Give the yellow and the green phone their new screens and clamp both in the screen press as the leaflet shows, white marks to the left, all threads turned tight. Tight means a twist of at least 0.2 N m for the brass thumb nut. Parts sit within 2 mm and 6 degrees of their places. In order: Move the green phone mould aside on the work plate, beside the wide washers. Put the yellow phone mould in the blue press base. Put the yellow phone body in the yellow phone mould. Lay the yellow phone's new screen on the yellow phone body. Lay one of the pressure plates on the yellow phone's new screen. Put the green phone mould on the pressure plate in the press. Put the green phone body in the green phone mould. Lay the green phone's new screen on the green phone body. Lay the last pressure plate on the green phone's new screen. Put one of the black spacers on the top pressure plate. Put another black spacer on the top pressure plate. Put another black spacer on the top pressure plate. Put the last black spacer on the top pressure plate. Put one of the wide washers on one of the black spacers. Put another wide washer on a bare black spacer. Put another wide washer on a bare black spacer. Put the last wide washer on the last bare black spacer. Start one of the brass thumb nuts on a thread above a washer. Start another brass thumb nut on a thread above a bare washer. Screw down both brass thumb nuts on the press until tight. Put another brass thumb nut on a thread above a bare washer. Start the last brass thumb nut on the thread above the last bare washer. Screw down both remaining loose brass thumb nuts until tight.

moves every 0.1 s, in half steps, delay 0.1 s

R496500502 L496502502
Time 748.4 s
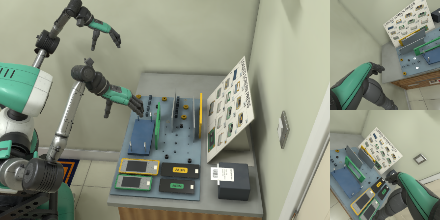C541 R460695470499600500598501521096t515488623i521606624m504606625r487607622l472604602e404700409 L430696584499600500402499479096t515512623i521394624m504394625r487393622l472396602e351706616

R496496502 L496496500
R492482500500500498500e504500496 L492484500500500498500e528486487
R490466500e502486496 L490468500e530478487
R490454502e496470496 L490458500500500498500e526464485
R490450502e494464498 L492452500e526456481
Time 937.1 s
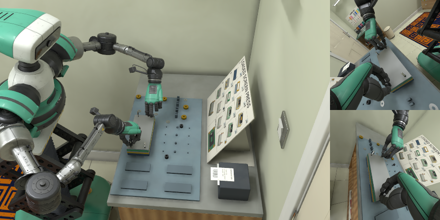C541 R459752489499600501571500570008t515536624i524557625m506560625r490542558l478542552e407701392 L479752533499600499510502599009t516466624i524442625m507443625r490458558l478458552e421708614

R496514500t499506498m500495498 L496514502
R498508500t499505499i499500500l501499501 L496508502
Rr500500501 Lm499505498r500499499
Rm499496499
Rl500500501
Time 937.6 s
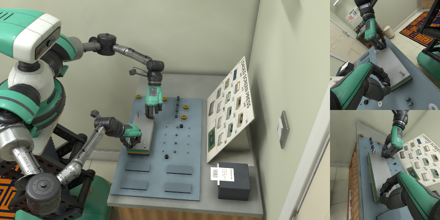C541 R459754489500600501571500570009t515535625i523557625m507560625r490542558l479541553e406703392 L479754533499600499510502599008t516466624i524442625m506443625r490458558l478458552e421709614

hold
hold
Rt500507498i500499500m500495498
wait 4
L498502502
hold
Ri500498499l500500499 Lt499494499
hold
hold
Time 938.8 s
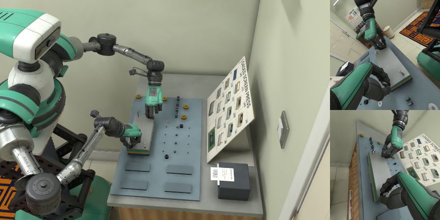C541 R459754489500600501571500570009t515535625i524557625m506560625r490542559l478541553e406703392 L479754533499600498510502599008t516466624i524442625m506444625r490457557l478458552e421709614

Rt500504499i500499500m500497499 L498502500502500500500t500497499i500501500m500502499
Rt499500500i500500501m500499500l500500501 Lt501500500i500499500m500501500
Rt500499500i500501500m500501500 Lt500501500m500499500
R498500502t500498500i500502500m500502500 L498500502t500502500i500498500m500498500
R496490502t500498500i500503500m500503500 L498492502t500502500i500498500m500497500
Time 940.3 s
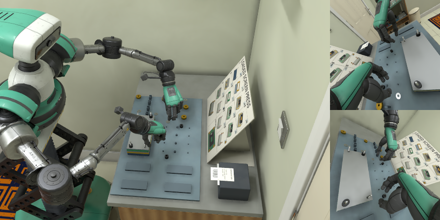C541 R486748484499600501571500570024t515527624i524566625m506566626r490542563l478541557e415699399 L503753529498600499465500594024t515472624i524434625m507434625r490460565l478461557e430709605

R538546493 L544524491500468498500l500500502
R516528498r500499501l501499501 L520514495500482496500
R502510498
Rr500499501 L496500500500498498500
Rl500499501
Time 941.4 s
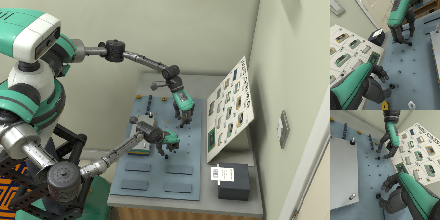C541 R497757482500600501571500570025t515527624i524566625m506566626r490540566l478539560e418703404 L514758527499600499444500583024t515473624i524434625m507434625r490460566l478461560e433710600

R498520502 L494520500
R498524502 L494526500
R496526500 L494526502
R496526500 L496524500
R496520500 L496518500
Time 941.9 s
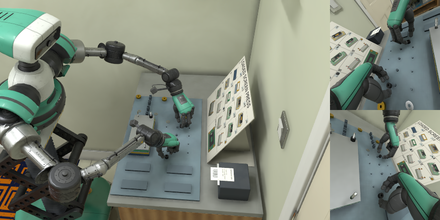C541 R497763483499600501571500570025t515527624i524566625m506566626r490540566l478539560e418706405 L513763527499600499444500583024t515473624i524434625m507434625r490460566l478461560e432712600

R496512500 L496512500
hold
R496502500
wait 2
Rt500504500i500495500m500495500 Lt500495500i500505500m500505500
hold
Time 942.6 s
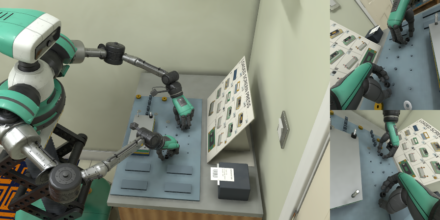C541 R497765483500600501571500570025t515527624i524566625m506566626r490540566l478539560e418706405 L513765527499600499444500583024t515473624i524434625m507434625r490460566l478461560e432713599

Ri500494500m500494500 Lt500494500i500505500m500505500
Rt500503501i500494500m500494500 Lt500494500i500505500m500505500
Rt500503501i500494500m500494500 Lt500494500i500505500m500505500
Rt500504500i500494500m500494500 Lt500493499i500505500m500505500
Rt500501500i500495500m500494500 Lt500492499i500505500m500505500
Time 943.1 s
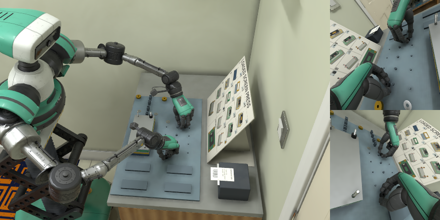C541 R497765483500600501571500570012t515532625i524558626m506558626r490540566l478539560e418706405 L513765527499600499444500583012t515468625i524441626m507441625r490460566l478461560e432713599

R496500500t501506498i499498499m500498498r500500499 L498500500t501495498i499501499m500501499
R496492500t501511497i499497498m500497497r500500497l501500497 L496490500t501490497i499503498m499503498r500500498l501500499
R492480500m500498498 L492474500t501489496r500500497l501500497
R476460505t500509497r500500497e506482500 L480450503t501490498i499504499m499504498
R458444509t500508498m500496498r500500497l501501497 L462432505t501492498r500500497l501500497
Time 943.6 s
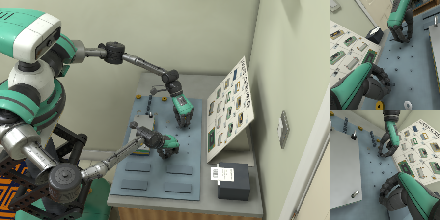C541 R496762483500600501571500570008t515533625i524556626m506557626r490540564l479539557e418704403 L513762527499600499444500583008t515465624i524442625m506442626r490460564l479461558e432711601

R446436511 L440430510i499505499m500505498r500500497l500500498
R438436514r500500497 L422440512e479476537
R434440514r500501497l500500498 L412456512t500492498r500500497l500500498e471478541
R434448514 L406466513e465480541
R444470511 L400474515
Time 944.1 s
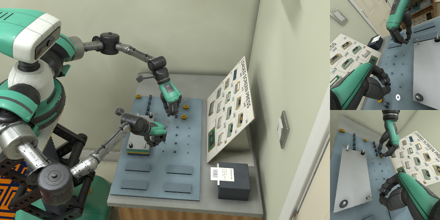C541 R483747485500600501572499570009t515533625i524556625m506557625r490540560l479540554e414699398 L497747529500600499444501583008t515465625i524443626m506442625r491460560l479461555e425705612

R460488509t501508498r500501499l500501499 L398480515r499499499l500499498
R478498505 L398488515
L402496513
Rr500501499 L420502512t500492497r500499499l500499499
L442508508
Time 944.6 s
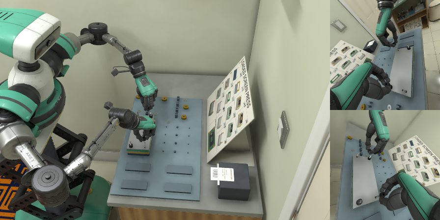C541 R474743487500600501571500570008t515533625i524556625m506557625r490541558l478541553e412698396 L469742533500600499444501583008t515466625i524443626m506442625r490459558l479460552e407698626

L468508505
hold
hold
hold
hold
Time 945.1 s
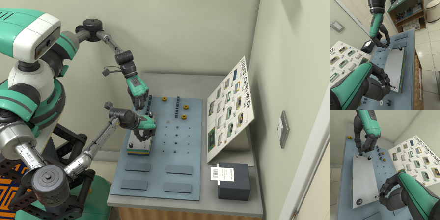C541 R474743487500600501571500570008t515533625i524556625m506557625r490542558l478541552e412698396 L464743534499600499444500583008t515466624i524443626m506442625r490459558l478459552e404697627

hold
hold
R496506500 L496506500
R498512500 L496512502
R498516500 L496516502
R498516502 L498518502
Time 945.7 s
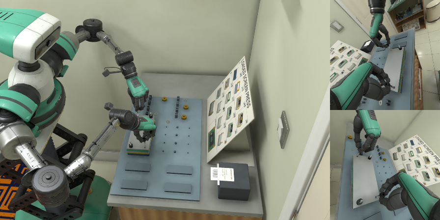C541 R475744487500600501571500570008t515533625i524556625m506557625r490542558l478541552e412698396 L464744534499600499444500583008t515466624i524443626m506442625r490459558l478459552e404697627

R498516502 L498518500
R498518500 L496516500
R498520500 L496518500
R496524500 L496524500
R496528500 L498528502
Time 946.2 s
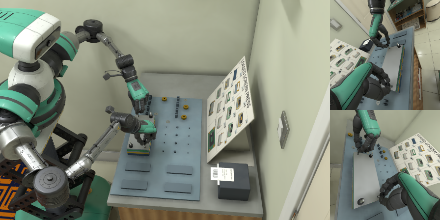C541 R475749487500600501571500570008t515533625i524556625m506557625r490542558l478541552e412700396 L464749534499600499444500583008t515466624i524443626m506442625r490459558l478459552e404698627

R496530500 L498528500t499492498r500499500
R498522500 L498522500
R498514500 L496516500
hold
R496504500
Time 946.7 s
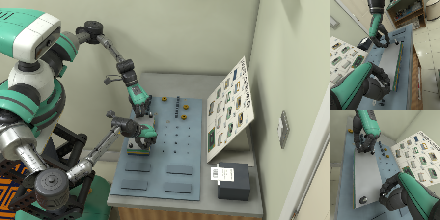C541 R475754487500600501571500570008t515533625i524556625m506557625r490542558l478541552e412702397 L464754534499600499444500583008t514466625i524444625m506442625r490458558l478459552e404699627

hold
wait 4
Rt500504499i499498499m500498499 Lt501496499i499502499m500502499
Rt499500500i500499500m500499500 Lt500501500i500501500m500501500
Rt500499500i500501500m500501500 Li500499500m500499500
R496498500t500499500i500502500m500502500 L498500502t500501500i500498500m500498500
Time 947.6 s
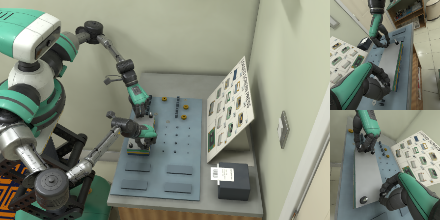C541 R475754487500600501571500570010t515533625i524557625m506557625r490542558l478541552e412702397 L464754534499600499444500583009t514467625i524443626m506442626r490458558l478459552e404699627

R496490500t500498500i500503500m500503500 L498490502t500502500i500497500m500497500
R498478502t500497500i500503500m500503500 L500478502t500503500i500497500m500497500
R500462506t500494500i500508500m500508500r500499502l500499502e518482512 L508466508t500506500i500492500m500493500r500501502l500501502
R504450518t500496500r500497503l501498503 L523462519t501504500r500502504l500501503
R515456542t500498500m500505500r500499506l501499505 L549468539m500496500r500503504
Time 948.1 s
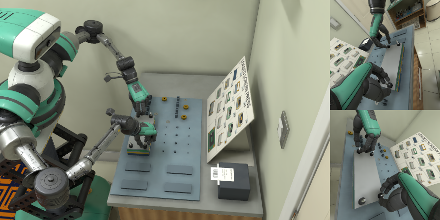C541 R475749488500600501571500570018t515529625i524561626m506562626r490542558l478541553e412700397 L465750535499600499444500583017t514471625i524438626m506437626r490458558l478459552e404698627

R526470565i499502500m500501500 L569476554r500502504l501502503
R528490565l500500503 L567484552r500500502l501502503
R521502551r500500502 L549490539r500500502l501501503
R509506526r500500502l500500502 L523496519r500500502
R500502508 L506498506r500500502
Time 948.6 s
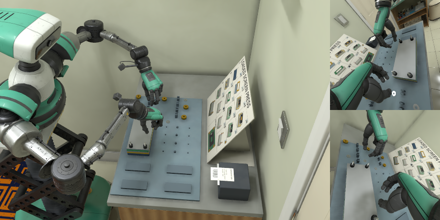C541 R481743501499600500571500570025t515527625i523567626m506566626r490541564l479539558e423699408 L480744546499600499444500583024t514473625i524433626m506434626r490460563l479462557e406697627

Rr500500501 Ll500500501
Lr500499501l500500501
hold
Lt500504500i499495501m500504497
Lt500516502i497482503m499516486
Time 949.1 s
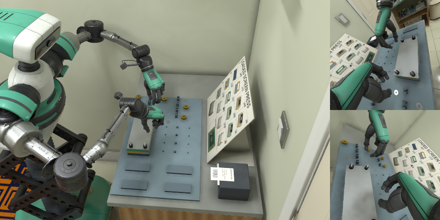C541 R482743502499600501571500570025t515527625i523567626m506566626r490541566l479539560e424699409 L482743546499600499444500583025t514473625i524433626m506434626r490460566l479461559e406698627

L496500500t500529501i494470501m499523467
Lt500533498i495469497m500516461l500500501
Lt501524496i494479495m501506469
Lm501502484
Lm501502493
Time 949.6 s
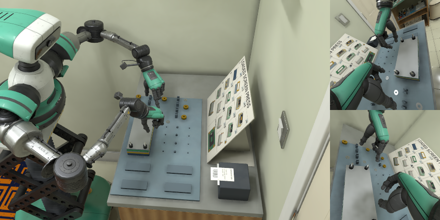C541 R482743502500600501571500570025t515527625i523567626m506566626r490541566l479539560e424699409 L481743546499600499444500583065t515507624i518399625m506456584r490460566l479461560e406698627

Lm500500495
Lm500499496
hold
Ri500501500
Rt500493501i499510502m499494496
Rt500479502i497524502m499481479
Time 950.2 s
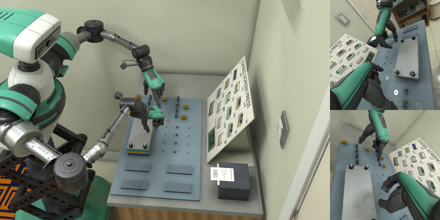C541 R482743502500600501571500570025t515527625i523567626m506566626r490541566l479539560e424699409 L481743546499600499444500583071t515512623i515394624m506457574r490460566l479461560e406698627

Rt501468500i495531500m499479462
Rt501469497i496527497m499485461
Ri496517496m500496471
Rm501499489
Ri497503499m501500494
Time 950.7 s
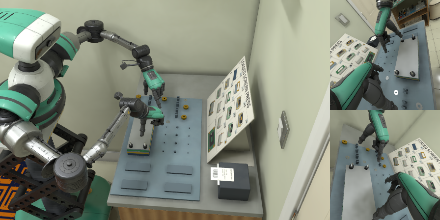C541 R482743502500600501571500570069t515490624i518604625m505544578r490541566l479539560e424699409 L481743546499600499444500583071t515512623i515394624m506457574r490460566l479461560e406698627

Rm501500497
Rt500499500
hold
hold
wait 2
R500502510500512500500t500506501i500492501 L512508512t500491501i500504501
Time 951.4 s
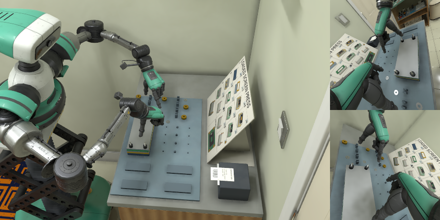C541 R482743502500600501571500570072t515488623i516605624m506544574r490541566l479539560e424699409 L481743546499600499444500583071t515512623i515394624m506457574r490460566l479461560e406698627

R507502524500528500500t500511501i500486501 L531516525t500485502i500509502e526512485
R517506546500544500500t500514501i500484497 L553524541t500485499i500511502e535516479
R528508563498554500500t500511501i500487490 L567528552500500500500t500487492i500513497
R534514577498560498500i500487483 L574534558t500488485i500511493
R536518583500562498500t500502497i501489486e541504625 L574534558t501490485i500510488
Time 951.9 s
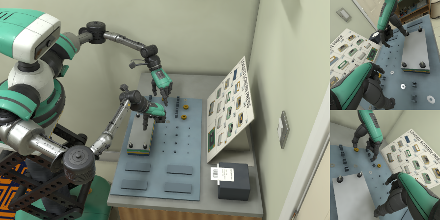C541 R486744510499600501588501547048t515502626i516586621m506544574r490541566l479539560e430699419 L492748554499600499444500583047t515494622i515407625m506457574r490460566l479461560e409699625

R534528583500560498500t500505493i501490493e532506635 L572534556t501490489i501511485
R534534579500560498500t500510485i501490498e518510642 L571532554t501488495i501511489
R530552571500558498500t500511484i500495500 L571536554i501510494
R526562559500552498500t500510488i500496500 L569538552t500496500i501509499
R513562538498538498500t501510495 L553536541i500505500
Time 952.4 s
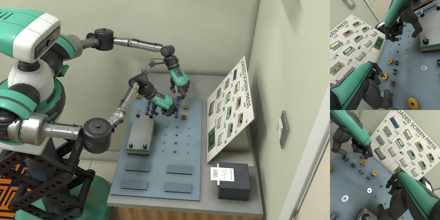C541 R496752531499600501600501494029t516514612i517570608m506544574r490541566l479539560e436701452 L513757569498600498444500583021t517477606i517426608m506457574r490460566l479461560e419705617

R504548518500524498500t501508499i500499500 L535526527t500501500i500503500
R498528504500512498500t500501499i500497499m500500499r500500499l500500499 L514514514
R496510500i500499500m500499500r500500501l500499500
Rt500503500m500499500 Lt500498499i500504499m500500499r500500499l500499499
Rt501503500i500501500m500500501r500500501 Lt500498500i500501500m500500501r500500501l500499500
